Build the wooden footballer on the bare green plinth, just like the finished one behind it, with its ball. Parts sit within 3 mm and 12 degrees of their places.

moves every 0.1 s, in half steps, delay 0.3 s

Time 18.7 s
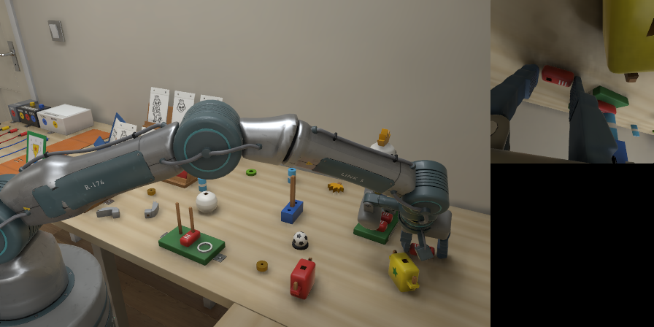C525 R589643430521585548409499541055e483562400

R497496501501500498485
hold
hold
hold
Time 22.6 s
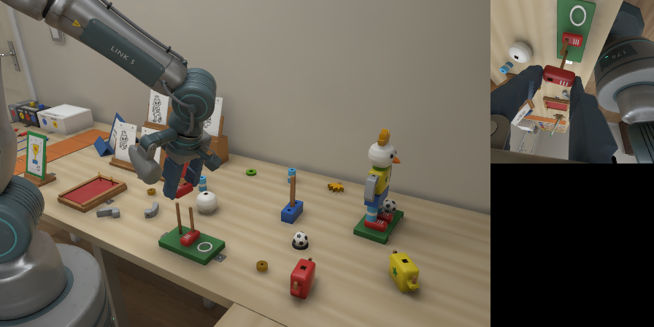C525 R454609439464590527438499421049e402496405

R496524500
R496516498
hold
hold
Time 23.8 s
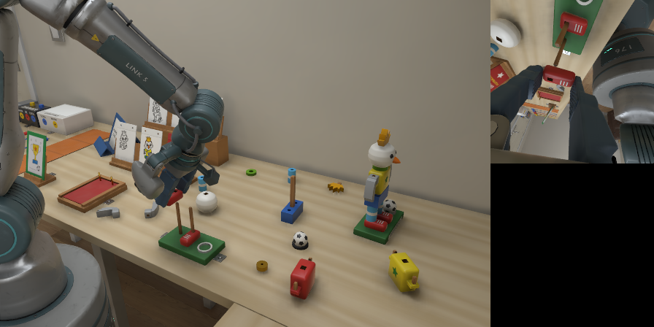C525 R451615440456585529445500417049e410497406

hold
R498500499
R498504499
R497508501499500502500
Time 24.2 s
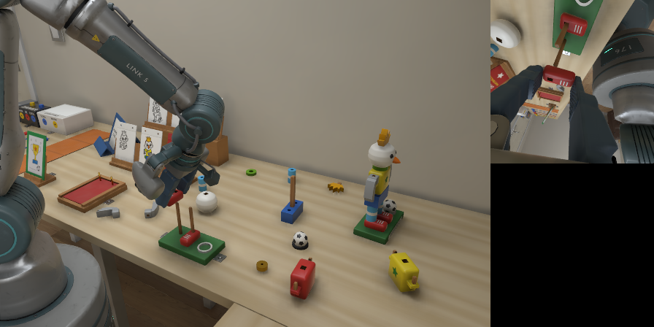C525 R451615440456585529445500417049e410497406

R497510501
R500510500
R498510499
R498510499
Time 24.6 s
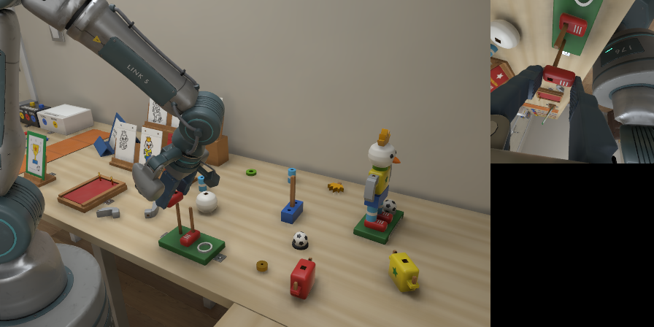C525 R451616440455584529445499417049e412498407

R498508499
R498506499
hold
hold
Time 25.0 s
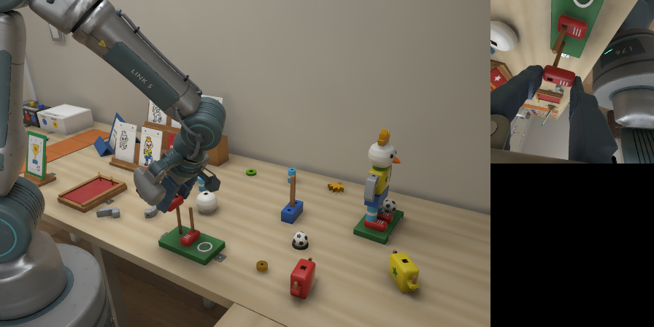C525 R451619440455584529445499417049e413498407

hold
R498518499
R498540499
R500556500
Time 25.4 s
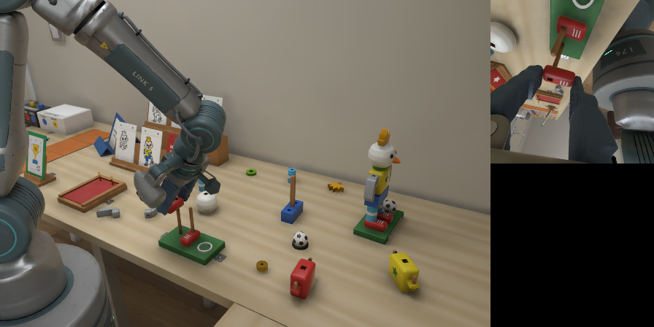C525 R450619440455584529445499417049e414498407

R499558497
R499554497499500497500
R498548499
R498536499
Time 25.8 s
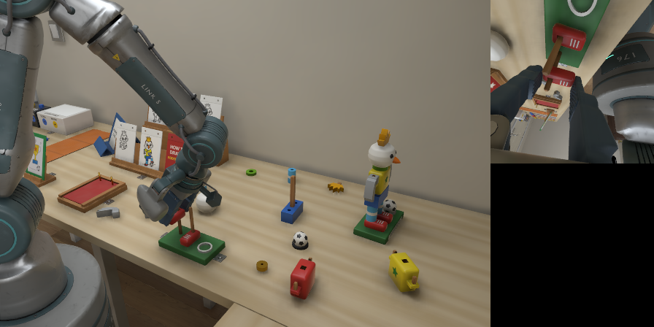C525 R451630440454584529445499416049e423501409

R498524499
R498510499
hold
hold
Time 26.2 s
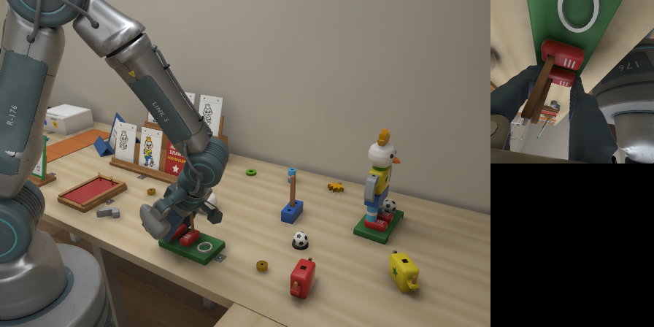C525 R451638440455585529445499416049e429504411

R498498499
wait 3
R498498499500500500510
R498500499500500500508
hold
hold
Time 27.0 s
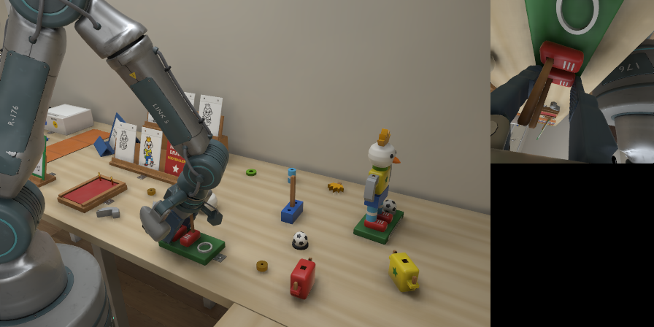C525 R451639440455585529445499416049e429504411

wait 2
R499498497
hold
R498498499
hold
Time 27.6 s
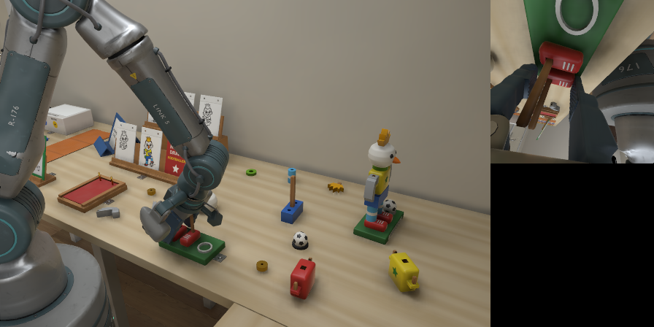C525 R451639440455585529445499416057e430504411

hold
R511472490
R526444481499502497500
R538422480494510489500
R541414488490516480495
R537418511489520477500
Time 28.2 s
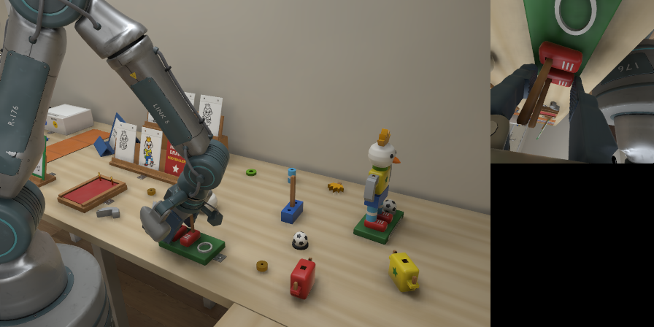C525 R452635438455585529445499417057e426503409

R531430537488522479491
R526450567490524480500
R517466592491524481500
R508482605494524484500
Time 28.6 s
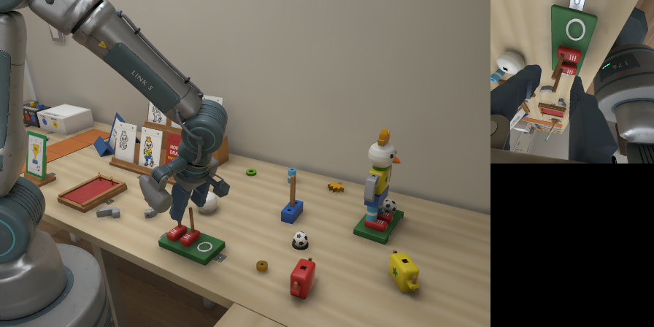C525 R461618438471592527435502424048e407497406

R504494610497522488500
R501504611498522490500
R497510611498522495500
R493518609501522498500
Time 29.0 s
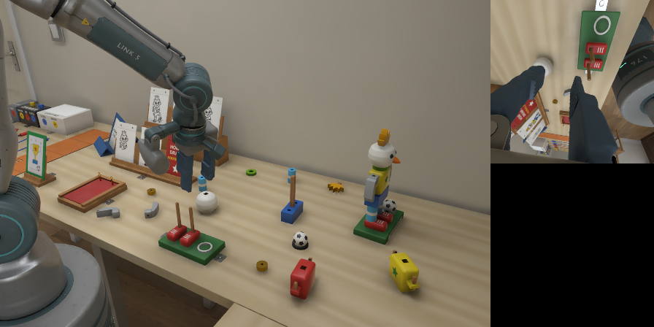C525 R465612457488596523423506436046e403496409

R492524607501522503500
R490530601502520505500
R488536596501520507500
R485544579503520508500
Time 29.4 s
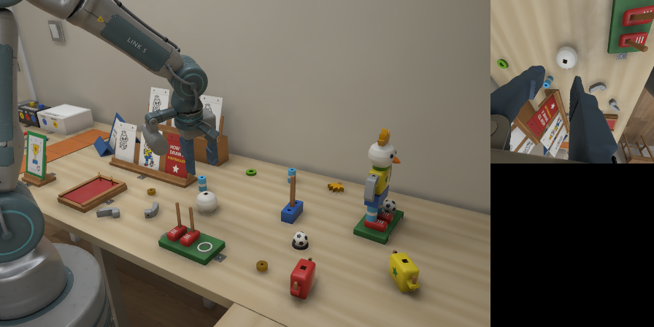C525 R464615481495597523414508449046e408499419

R487548560502518510500
R490548535503512508500
R494542517502508505500
R494526504
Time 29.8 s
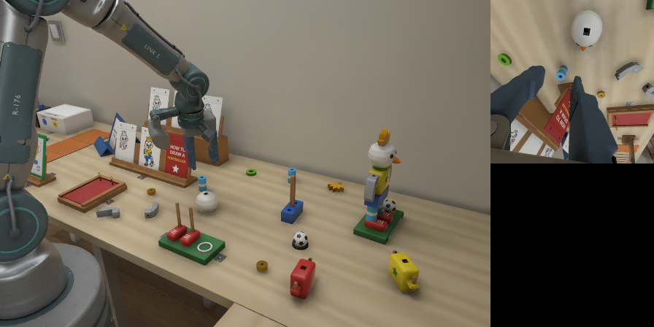C525 R462623500494597523407503463046e415503431

hold
hold
hold
hold
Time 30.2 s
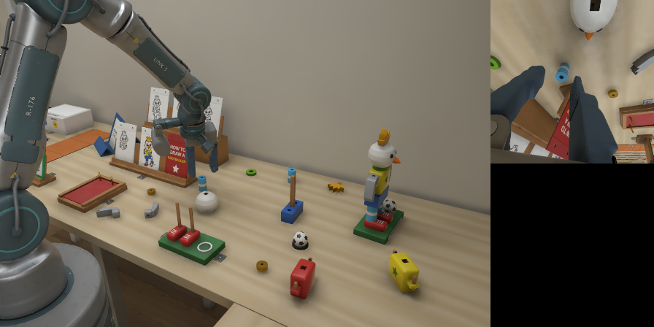C525 R461631504492597524405500467046e418506435

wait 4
R504516502500500500496
R507534508500500500493
R507542510
R500538509501500498497
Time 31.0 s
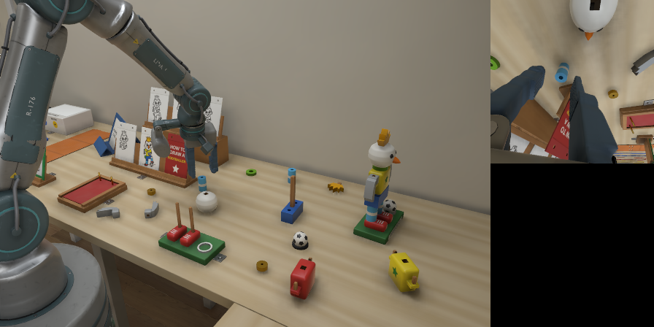C525 R461631504492597524405500467046e419506436

R497528505
R498520504500500500493
R501510503
R502502501
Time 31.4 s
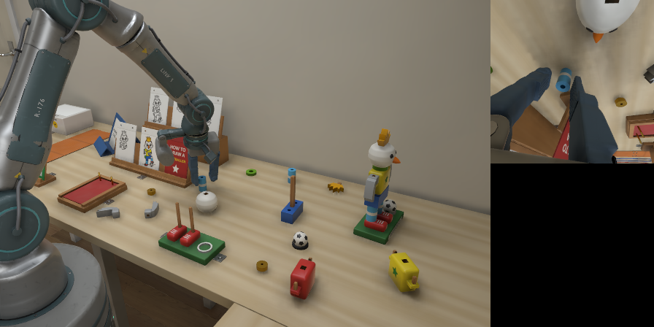C525 R462640506492597524405500467036e423510441

hold
R501496498503500499485
hold
R499496497
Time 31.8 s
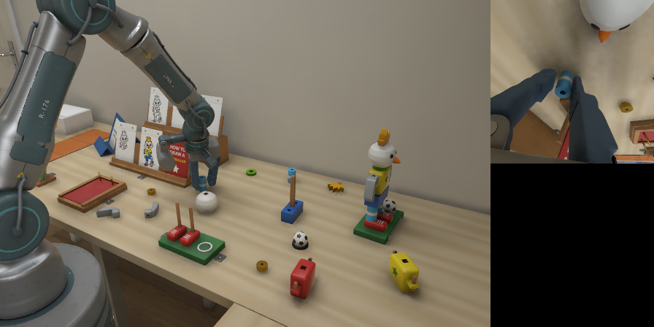C525 R463642507491597524406500467029e424511443

hold
hold
hold
R500470496498506495500
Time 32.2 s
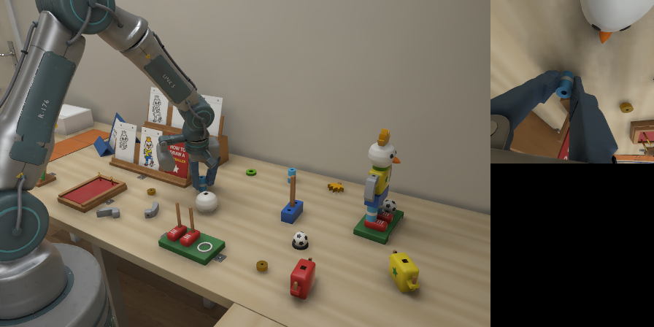C525 R463642507492597525406500467022e424511442

R501440487496512489500
R502422463494520484500
R504422440494524480500
R505426418496526480500
R504434407497526483500
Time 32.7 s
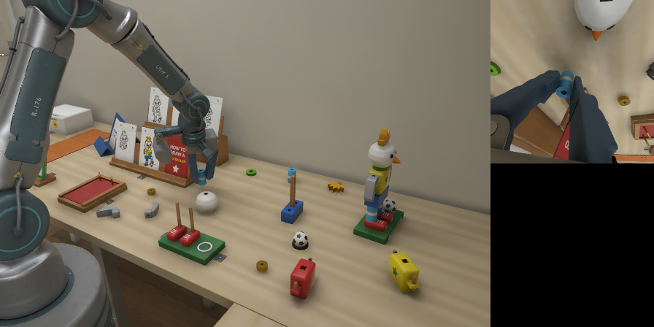C525 R463632504500597523403506475022e417505436

R503442398499526488500
R502446395502524492500
R501450393502524496500
R500454392502524501500
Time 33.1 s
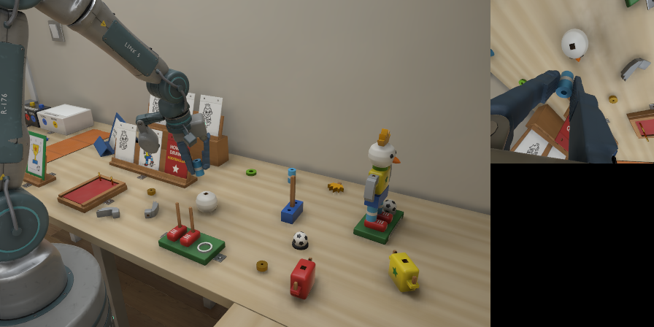C525 R464618485517597520402518494022e403497418

R501458390504522506500
R500462392507522510500
R500474401507522514500
R498490413506520516500
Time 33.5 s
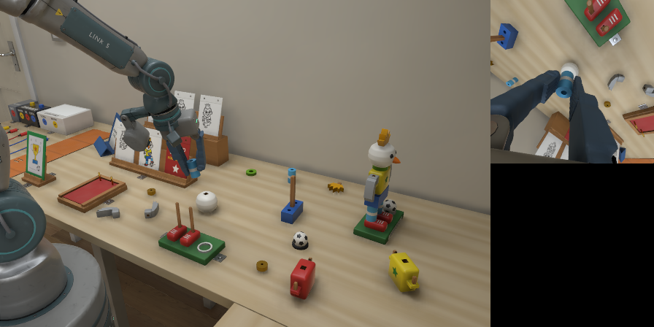C525 R464609462520596520402518511022e388495402

R499514436505518518500
R497532459506516516500
R498540481504510511500
R499536493502506505500
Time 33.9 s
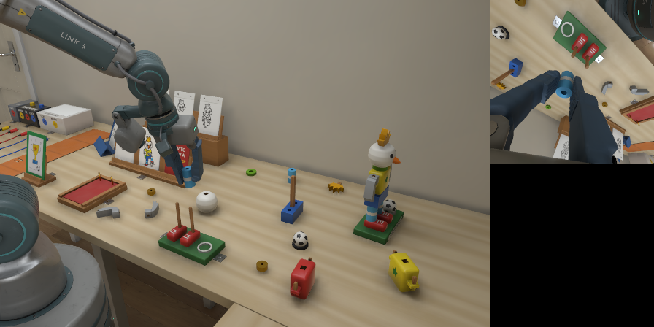C525 R464607444512596523404506526022e381495399

R498520499
hold
hold
hold
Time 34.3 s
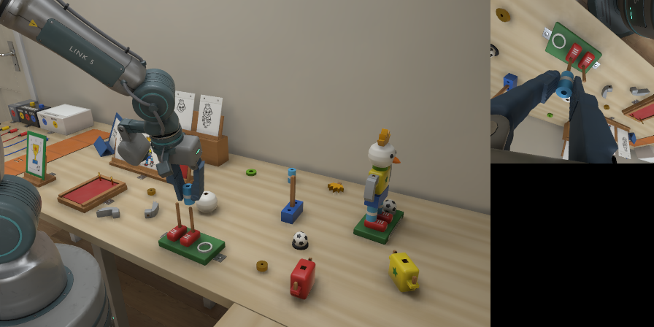C525 R464614442508597525405500532022e387495401

hold
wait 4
R497502501
R497506501
R498508499497500501500
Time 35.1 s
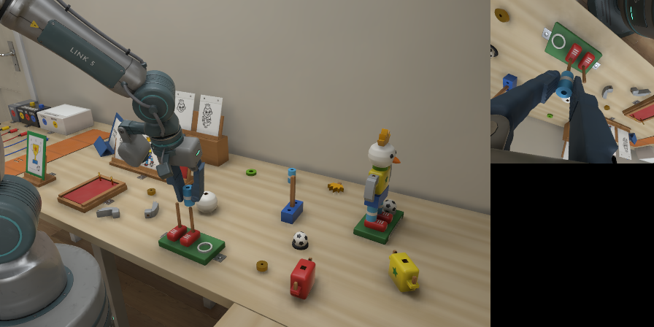C525 R464614442508597525405500532022e387495401

R500508500
R500508500500500500500
R498510499
R498510499
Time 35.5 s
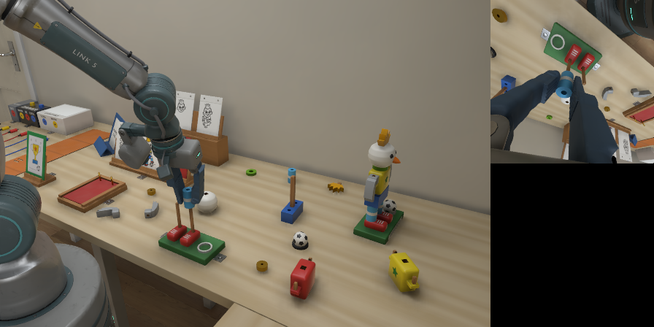C525 R464616442508597524405500532022e389495402

R498508499
R498506499
hold
R498500499
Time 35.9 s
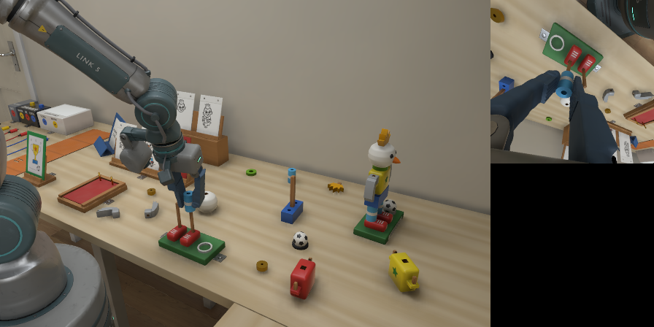C525 R464618442508597524405500531022e390495402

hold
hold
R498520499
R498542499
R498554499
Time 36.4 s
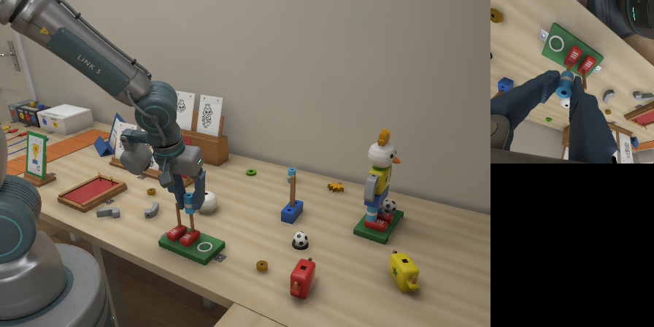C525 R464619442508597524405500532022e391495402

R498550499
R498540499
R499526497
R498512499
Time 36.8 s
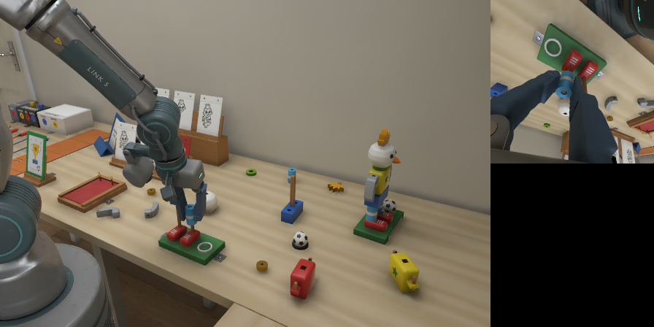C525 R464629442508597524405500531022e400496406

R498502499
hold
hold
R498500499500500500510
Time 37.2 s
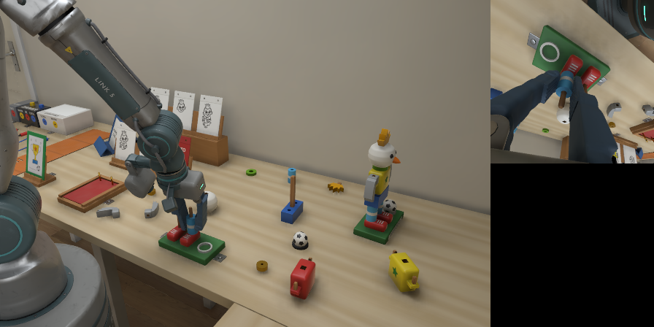C525 R464633442508597524405500531022e403496407

R498500499500500500508
hold
hold
hold
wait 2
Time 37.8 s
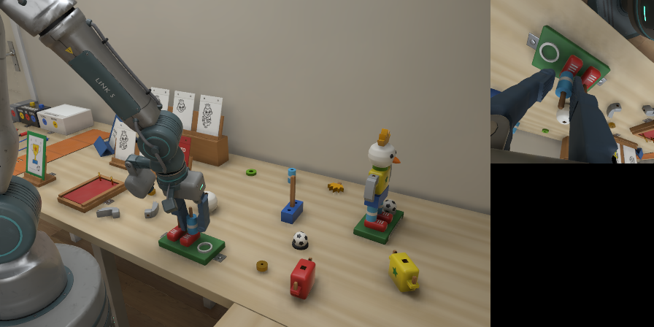C525 R464633442508597524405500531030e403496407

R497496501
hold
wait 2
R494470493
R493442488
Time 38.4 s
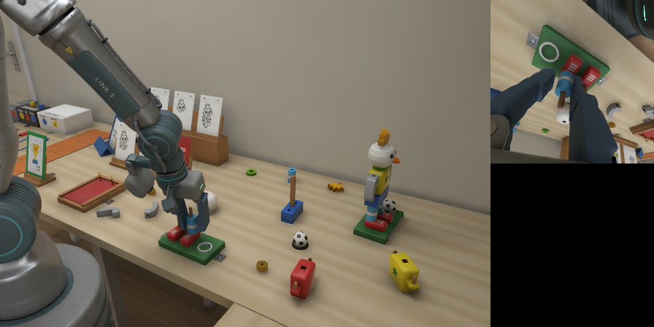C525 R463633443508597524405500531030e403496407

R500428491499508497500
R516434503496516494500
R539448525496520494500
R561460544496522494508
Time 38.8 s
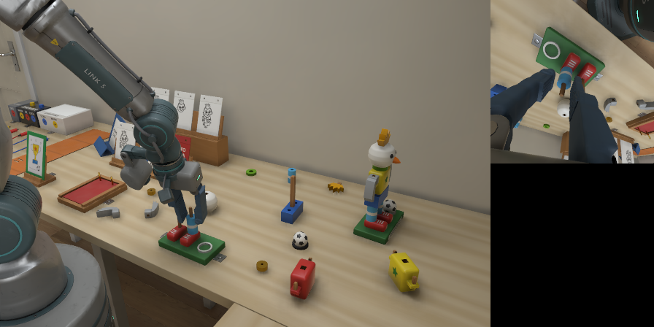C525 R463623441509597524406501534030e393495403

R576476560498522495500
R578486569499520493516
R578496574501518494500
R577500576503518495500
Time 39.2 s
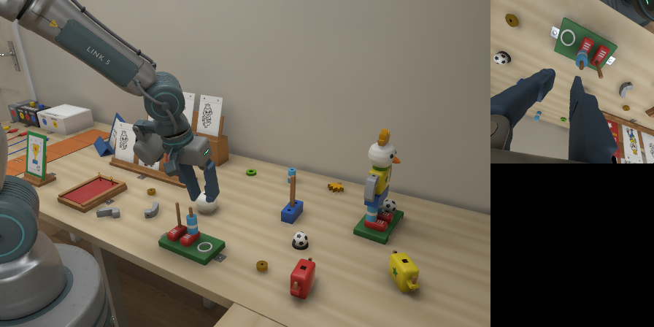C525 R475615449517597519412506548038e396495405

R575504577504518495500
R571508579504518495500
R570510581504518495500
R569512583505516498500
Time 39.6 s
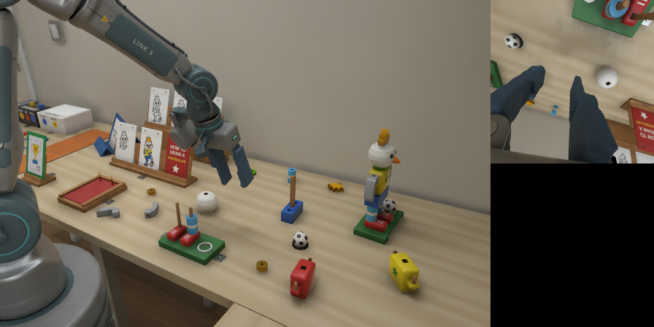C525 R492615465522596516420509559046e410498415

R567514584507516499500
R564516585507516499500
R559518587507516499500
R556518588509516500500
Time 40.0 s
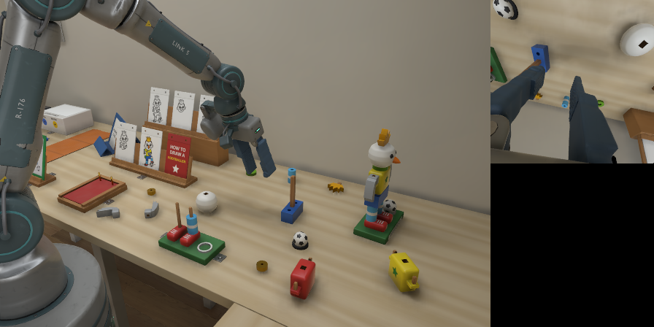C525 R507618483525595516428508569046e424505427

R552520588509518500500
R546522586509518500500
R537524577509514500500
R530524564509510500500
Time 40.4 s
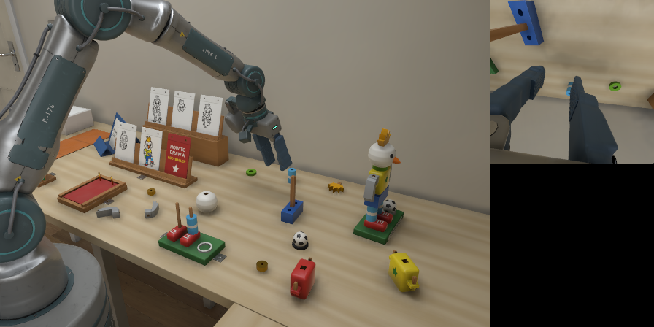C525 R520622501527595516438504578046e436516440

R522526543
R515528525
R507518510
hold
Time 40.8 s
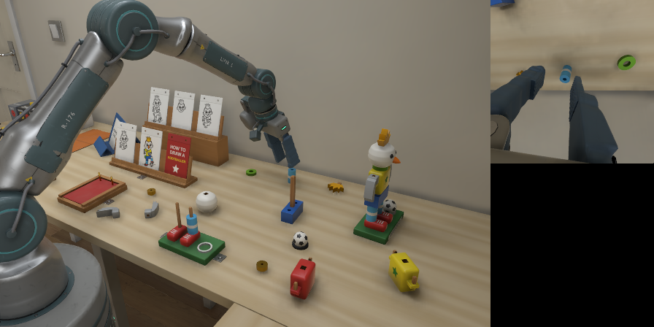C525 R527628516528594518444501583046e443525449

hold
hold
R499498497
hold
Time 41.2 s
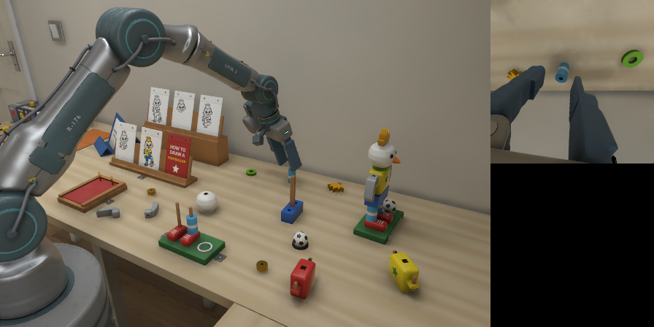C525 R528631517528594519444500583046e444527450

hold
R500496496
hold
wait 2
R505516498500502500496
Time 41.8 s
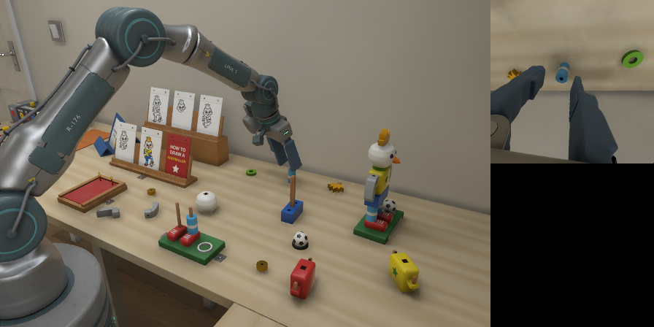C525 R528631517528594519444500583046e444527450

R512534499500502500493
R515540500
R514534502502500501497
R510526502
R507520499501500498493
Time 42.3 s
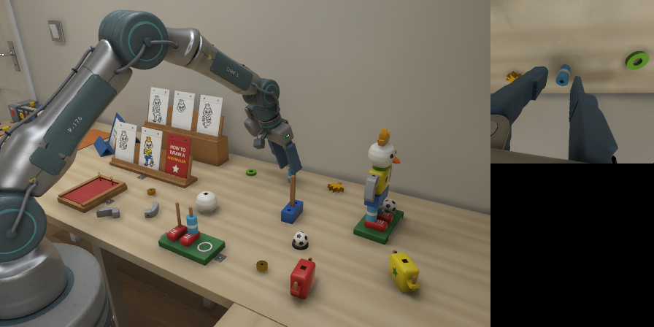C525 R530636517528594518445500583039e447531452

R504508497
R502500496
R500496496
R499498497500500500485
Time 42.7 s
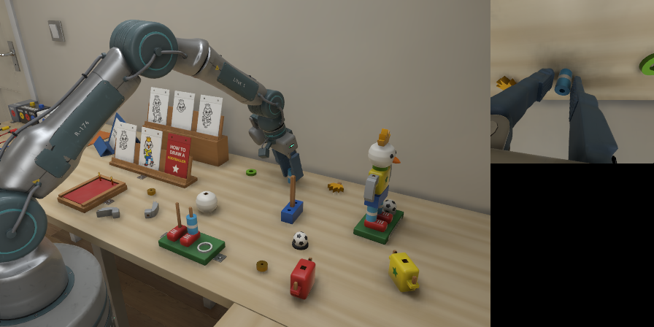C525 R532642518529594519444500583029e449534453

R499498497
hold
hold
hold
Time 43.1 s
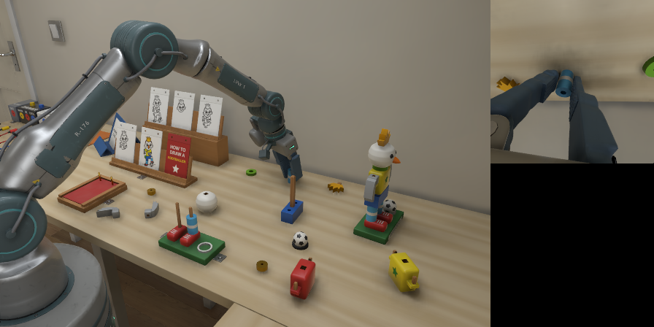C525 R532642517529594519444500583023e449534453

hold
R495470496503506504500
R489444490506512505500
R474428475510522507500
R454432457514528509500
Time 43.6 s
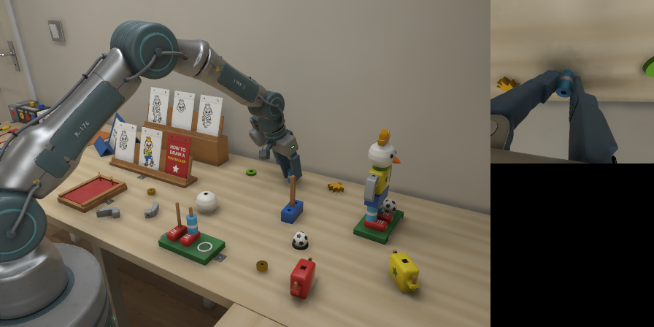C525 R532640517528594519446499584022e449533452

R439438441515532511500
R428444431512532512500
R424452427508530511500
R422458426505528509500
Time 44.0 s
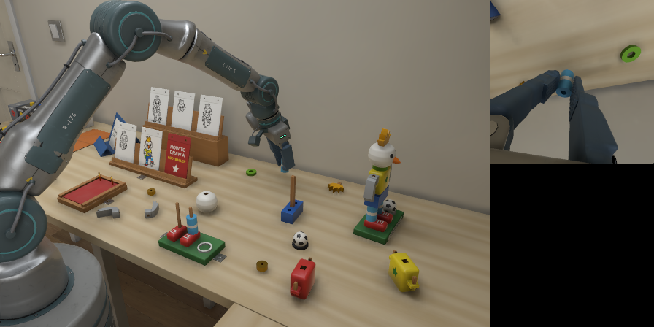C525 R523626509527594523463488592022e440520443

R423462424503528508500
R421464423502528510500
R419464423500528509500
R420466421497528507500
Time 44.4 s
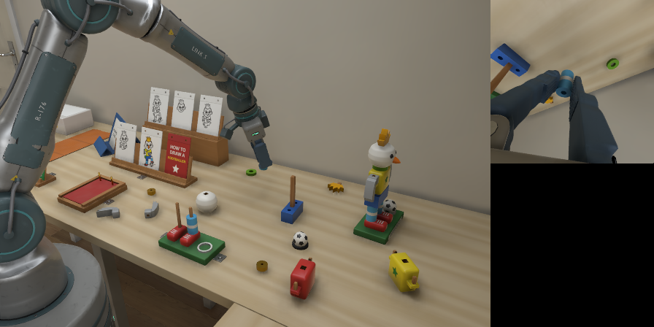C525 R507618494526594522485481597022e426507431

R420468421493528506500
R420470421493528506500
R418472420491530505500
R418474420488532503500
